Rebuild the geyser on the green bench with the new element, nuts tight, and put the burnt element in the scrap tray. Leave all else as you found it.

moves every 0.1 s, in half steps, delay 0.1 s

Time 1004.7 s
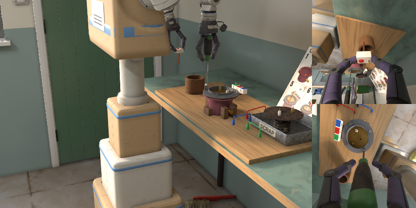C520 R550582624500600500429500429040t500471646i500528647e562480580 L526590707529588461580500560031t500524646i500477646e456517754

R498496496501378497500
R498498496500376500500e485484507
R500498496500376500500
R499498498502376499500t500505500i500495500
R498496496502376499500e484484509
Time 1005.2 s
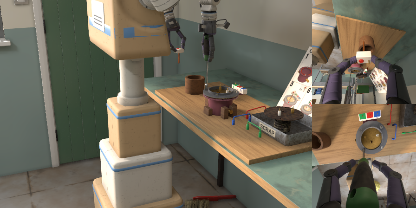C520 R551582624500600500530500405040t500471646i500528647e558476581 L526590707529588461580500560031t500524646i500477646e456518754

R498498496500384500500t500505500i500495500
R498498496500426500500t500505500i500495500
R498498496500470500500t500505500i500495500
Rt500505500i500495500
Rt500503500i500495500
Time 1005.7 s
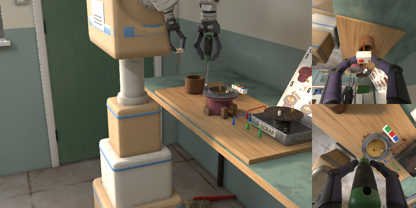C520 R551582624500600500588500453025t500479646i500521647e555473583 L526590707529588461580500560031t500524646i500477646e456517754

R498498496500510500500t500505498i500493498
R499498498500550500500t500509496i500486494
R499498498500592500500t500514494i500480491
R498498496502618499500t500513495i500481492e513514494
R498496496502624499500t500514495
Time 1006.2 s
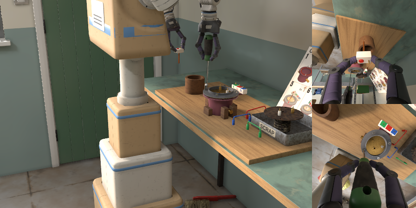C520 R551582624500600500569500428021t500481646i500519646e557474582 L526590707529588461580500560031t500524646i500477646e456517754

R498496496500626500500
R497498499500624500500
R497498499500624500500e511516500
R499496498500624500500
R498498496500626500500
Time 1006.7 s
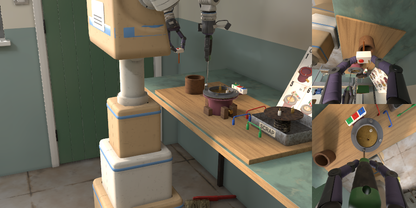C520 R551582624500600501468501405020t500482646i500519646e560478581 L526590707529588461580500560031t500524646i500477646e456518754

R498498496500622500500
R498498496500622500500e511516500
R498496496500624500500
R498496496500624500500
R499498498502624499500
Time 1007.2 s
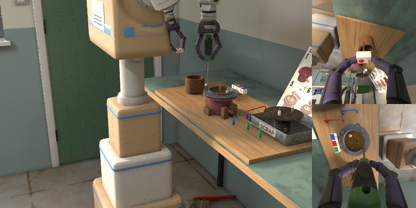C520 R551582624500600500401500486020t500482646i500519646e564483580 L526590707529588461580500560031t500524646i500477646e456517754

R499498498500624500500e508516499
R498498496500626500500
R498496496500626500500
R498496496500624500500
R498498496500624500500e508516499
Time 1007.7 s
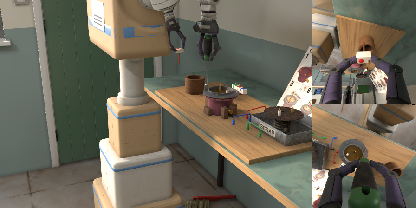C520 R551582624500600500442500581020t500482646i500519646e566487579 L526590707529588461580500560031t500524646i500477646e456518754

R498498496500624500500t500510496i500486495
R498498496500624500500t500503499i500495499
R498498496502608499500t500499500i500501500
R498498496502526499500t500497500i500503500e500500500
R498496496500438500500t500495500i500505500
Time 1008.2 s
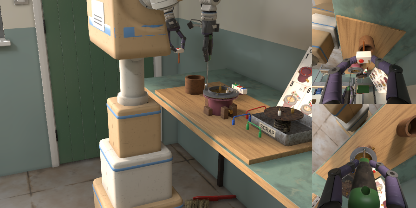C520 R551582624500600500543500590022t500480646i500520647e569492578 L526590707529588461580500560031t500524646i500477646e456517754

R497496497500386500500t500491500i500509500
R497498499500376500500t500493500i500507500
R499498498500378500500t500496500i500504500e491482504
R498498496500378500500
R498498496500374500500
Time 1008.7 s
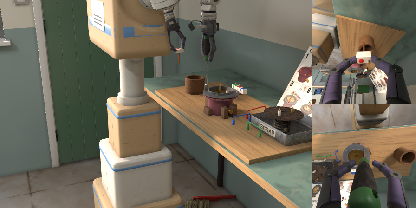C520 R551582624500600500463500593040t500471646i500528647e567488578 L526590707529588461580500560031t500524646i500477646e456517754

R498498496502374499500e487480506
R499496498502376499500
R498496496500378500500
R498498496500374500500
R498498496500374500500
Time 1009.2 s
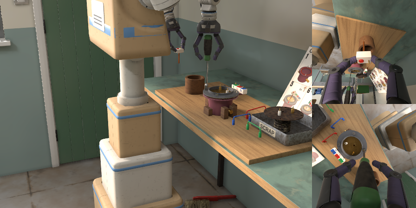C520 R551582624500600500401500510040t500471646i500528647e564483579 L526590707529588461580500560031t500524646i500477646e456518754

R498498496499376498500e485480507
R498496496500378500500
R498498496500376500500
R498498496500374500500e487482506
R499498498502374499500
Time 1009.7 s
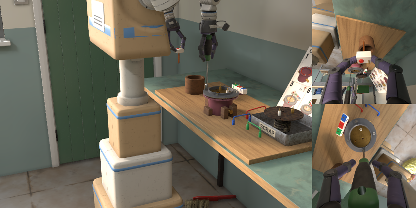C520 R551582624500600500445500416040t500471646i500528647e561479580 L526590707529588461580500560031t500524646i500477646e456518754

R499496498502378499500
R498498496500376500500e484484509
R498498496500374500500t500505500i500495500
R498498496500378500500
R498498496500386500500t500505500i500495500
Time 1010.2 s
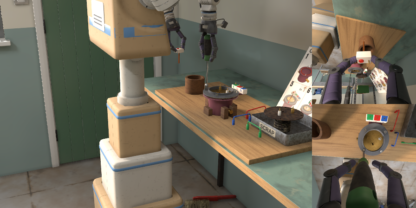C520 R551582624500600500551500414038t500472646i500527647e557475582 L526590707529588461580500560031t500524646i500477646e456517754

R498498496500424500500t500505500i500495500
Rt500505500i500495500
Rt500505500i500495500
R501496497502500499500t500505500i500495500
Rt500501500i500499500
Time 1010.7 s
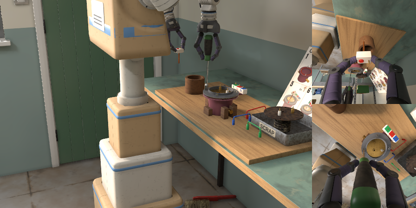C520 R550582624500600500588500452023t500480646i500520647e556473583 L526590707529588461580500560031t500524646i500477646e456517754

R498498496500500500500t500505498i500492497
R497498497500508500500t500509496i500485494
R498498496500548500500t500510496i500485494e501504502
R498498496500594500500t500509497i500487496
R498498496500618500500t500507498i500489497
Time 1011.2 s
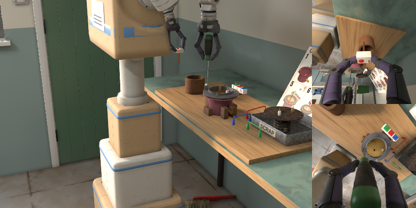C520 R551582624500600500581500442019t500482646i500518646e556473583 L526590707529588461580500560031t500524646i500477646e456518754

R498498496500624500500t500506498i500490497
R498498496500624500500i500491497e513516499
R498498496499624498500t500506498
R497498497499622498500i500492497
R498498496500624500500t500505498
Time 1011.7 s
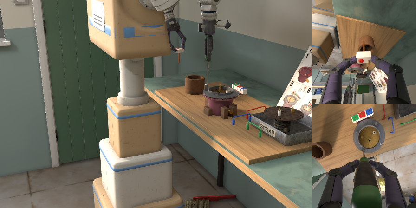C520 R551582624500600500489500401019t500482646i500518646e559477581 L526590707529588461580500560031t500524646i500477646e456517754

R498498496502624499500
R498496496500624500500e510516498
R497498497500626500500
R497498497500624500500i500493498
R497498497499622498500
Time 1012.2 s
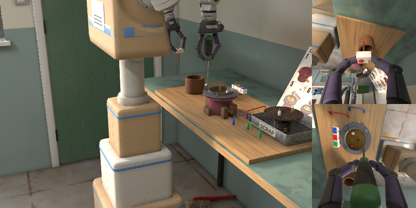C520 R550582624500600500406500465020t500482646i500518646e563482580 L526590707529588461580500560031t500524646i500477646e456518754

R499496498499622498500e507514501
R499496498500622500500
R498498496500624500500
R497498497500622500500e508518499
R498498496500626500500
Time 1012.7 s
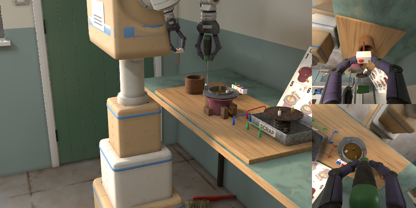C520 R550582624500600499425500567020t500482646i500518646e566487579 L526590707529588461580500560031t500524646i500477646e456518754

R499498498500624500500
R499496498500624500500t500504499i500494498
R499498498500624500500t500501500i500498500e506514499
R498498496499608498500t500499500i500501500
R498498496499528498500t500497500i500503500
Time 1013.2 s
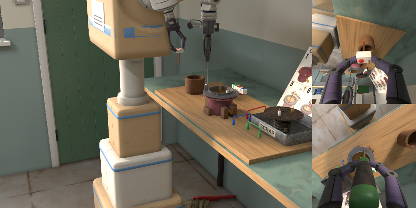C520 R550582624499600500525500597020t500481646i500519646e568491578 L526590707529588461580500560031t500524646i500477646e456518754

R498498496502438499500t500495500i500505500
R498498496502386499500t500491500i500509500
R498498496500376500500i500507500e491480504
R498498496500376500500
R499496498500376500500
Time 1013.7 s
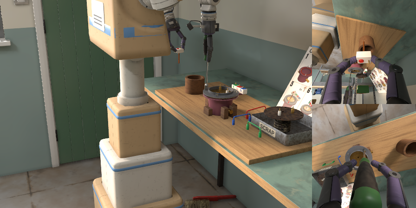C520 R550582624500600500483500599037t500473646i500526647e567490578 L526590707529588461580500560031t500524646i500477646e456518754

R498498496500378500500
R500498496500378500500e489480505
R498498496500378500500
R498496496500376500500
R497498497500374500500
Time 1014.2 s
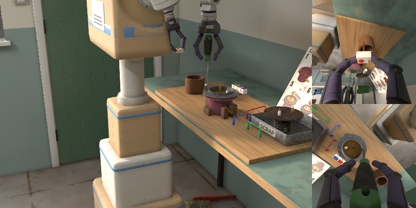C520 R551582624500600500405500532040t500471646i500528647e565485579 L526590707529588461580500560031t500524646i500477646e456517754

R498498496500378500500e487482506
R498498496500376500500
R499496498501378502500
R498496496501378502500e487482506
R498498496500376500500
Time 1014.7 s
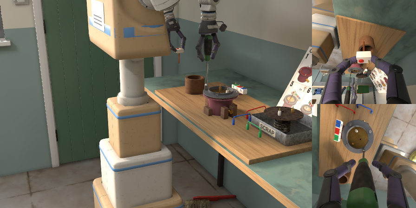C520 R550582624500600499429500430040t500471646i500528647e562480580 L526590707529588461580500560031t500524646i500477646e456518754

R498498496500376500500
R499498498500374500500
R499498498502378499500e484484507
R498498496501378502500
R498496496501376502500
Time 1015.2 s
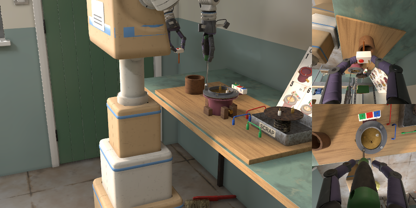C520 R550582624500600499530499405040t500471646i500528647e558476582 L526590707529588461580500560031t500524646i500477646e456517754

R498496496500386500500t500505500i500495500
R498498496500426500500
Rt500505500i500495500
Rt500505500i500495500
Rt500505500i500495500
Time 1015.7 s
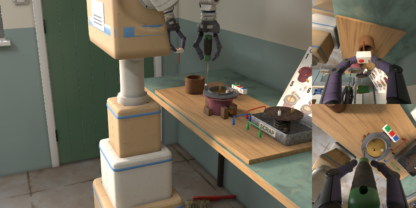C520 R550582624500600499588500453031t500476646i500524647e555473583 L526590707529588461580500560031t500524646i500477646e456517754

Rt500505500i500495500
Rt500505500i500495500
Rt500503499i500496499
Rt500505498i500492497
hold
Rt500507498i500491497
R498504496
R498512496
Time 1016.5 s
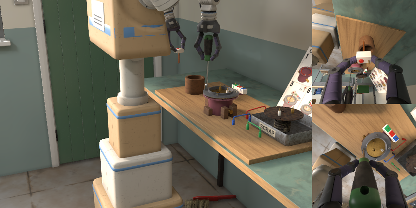C520 R550582624500600499588500452022t500481646i500519647e556473583 L526590707529588461580500560031t500524646i500477646e456517754

hold
hold
hold
R500502496500524500500t500512496i500483494e499502503
R498500496500550500500t500520491i500471487
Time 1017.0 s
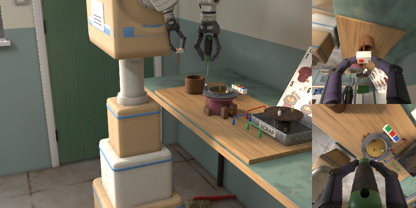C520 R550583624500600499588500452021t500481646i500519646e556474583 L526590707529588461580500560031t500524646i500477646e456517754

R498500496500562500500t500526487i500463480
R498500496502564499500t500526487
R498500496502564499500
R498500496500566500500
R499500498500566500500
